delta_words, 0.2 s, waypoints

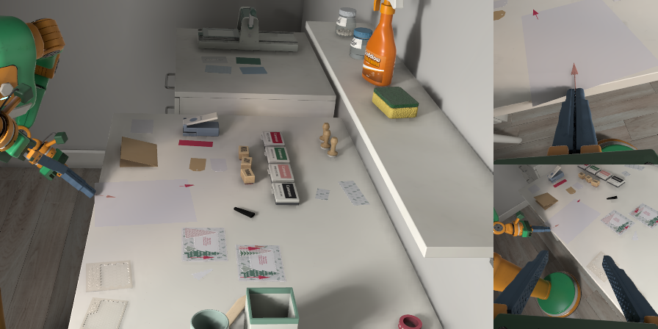R -348 636 1155, 30 65 69, 78 25 -57, 80. L -355 952 1544, 76 65 -4, -6 1 -100, 1. Camera 963, 3 48 88, 100 -6 0

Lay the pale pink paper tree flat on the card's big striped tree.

R right 0 L up 2 close 1
